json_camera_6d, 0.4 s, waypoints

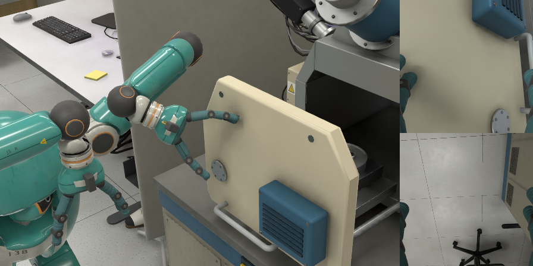R -218 178 1170, 7 86 51, 79 -35 49, 126, tips 0 -75 146, 12 74 147, -12 74 147. L 41 28 1327, 90 42 10, -43 89 13, 126, tips 0 75 146, 12 -74 147, -12 -66 149. Camera 1000, -6 -86 -51
{"right": {"position": [-0.218, 0.178, 1.170], "rotation": [-0.604, -0.373, 0.704, 0.794, -0.354, 0.494], "gripper": 0.126, "thumb": [0.000, -0.075, 0.146], "index": [0.012, 0.074, 0.147], "middle": [-0.012, 0.074, 0.147]}, "left": {"position": [0.041, 0.028, 1.327], "rotation": [0.037, 0.163, -0.986, -0.430, 0.893, 0.131], "gripper": 0.126, "thumb": [0.000, 0.075, 0.146], "index": [0.012, -0.074, 0.147], "middle": [-0.012, -0.066, 0.149]}}

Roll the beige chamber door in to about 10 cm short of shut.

{"right": {"position": [-0.215, 0.177, 1.171], "rotation": [-0.604, -0.373, 0.704, 0.794, -0.351, 0.496], "gripper": 0.126, "thumb": [0.000, -0.075, 0.146], "index": [0.012, 0.074, 0.147], "middle": [-0.012, 0.074, 0.147]}, "left": {"position": [0.120, -0.001, 1.377], "rotation": [0.062, 0.143, -0.988, -0.455, 0.885, 0.100], "gripper": 0.126, "thumb": [0.000, 0.075, 0.145], "index": [0.012, -0.074, 0.147], "middle": [-0.012, -0.085, 0.142]}}
